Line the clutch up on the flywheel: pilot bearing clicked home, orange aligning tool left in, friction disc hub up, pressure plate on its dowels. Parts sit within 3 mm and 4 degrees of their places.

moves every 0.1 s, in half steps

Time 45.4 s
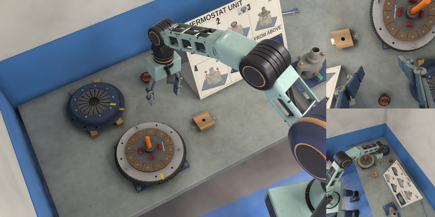C555 R485781461495600495416493446085e549683408

R501500509503490503500
R498500504502496501500
hold
hold
hold
hold
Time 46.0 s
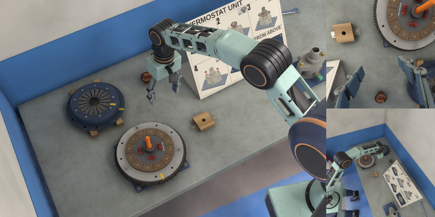C555 R485781462495600496419493441085e550683408

B502503500
B504509500
B507515500
B510521500
B512525500
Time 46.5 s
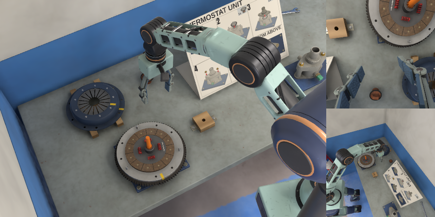C555 R477781464494600496419493441085e543683410

B514529500
B515532500
B516534500
B517534500
B516533500
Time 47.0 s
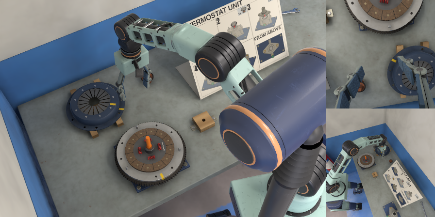C555 R457781470495600496419493441085e524683415

R502500501 B515532500
B513528500
B512524500
B510520500
B507515500
